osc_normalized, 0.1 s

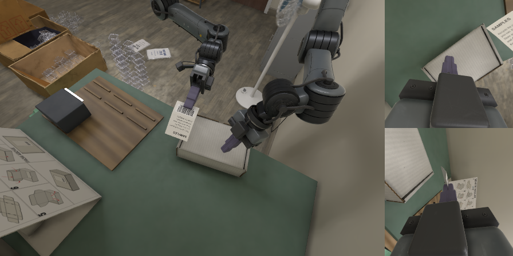R 415 -128 1009, 92 -25 -30, 29 -7 96, 0. L 529 4 974, 22 -35 -91, -84 -54 1, 0. Base. Camera 770 -116 1457, -52 2 -85, -10 99 8

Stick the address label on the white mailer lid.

[0.028, 0.120, -0.006, 0.005, 0.000, 0.010, 1.00, 0.000, 0.000, 0.000, 0.000, 0.000, 0.000, 1.00, 0.000, 0.000, 0.000]
